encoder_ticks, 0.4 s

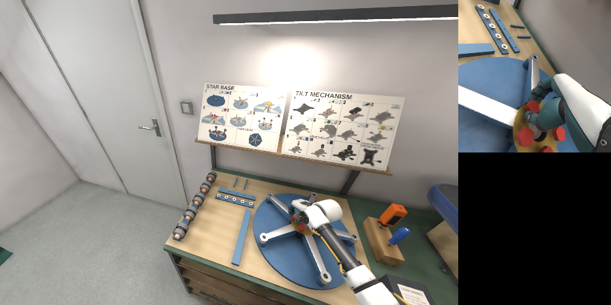R joints -1 36 94 35 -55 3, 446 -428 114, 0 1 -100, 100 1 0, 20, tips 16 30 124, 24 64 125, 6 65 125, -10 40 60, -21 40 54. Torso joints 437. Base. Head -13 35. Camera 77 -25 817, 80 -18 -58, -22 -98 0
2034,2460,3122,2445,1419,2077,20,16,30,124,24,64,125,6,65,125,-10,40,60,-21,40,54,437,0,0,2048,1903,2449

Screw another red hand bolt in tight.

2087,2290,3095,1981,1258,2603,5,17,41,121,23,61,124,6,59,123,-10,41,57,-21,41,52,437,0,0,2048,1903,2449
